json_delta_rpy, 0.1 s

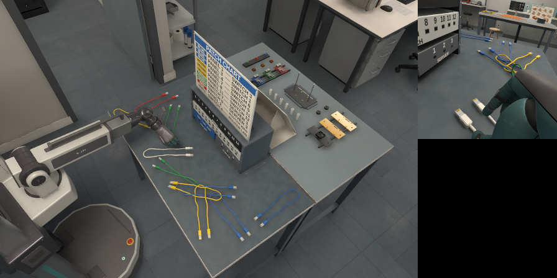R 671 -214 72, 44 -23 -86, -32 -94 9, 9, tips 15 28 122, 16 67 123, 6 36 87, -9 31 78, -18 32 70. Base. Camera 62 -990 1400, 44 40 -80, 67 -74 0

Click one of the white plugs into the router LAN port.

{"arm": {"position": {"x": 0.3, "y": 0.9, "z": -2.5}, "rotation": {"roll": 1.2, "pitch": -1.4, "yaw": -6.2}}}
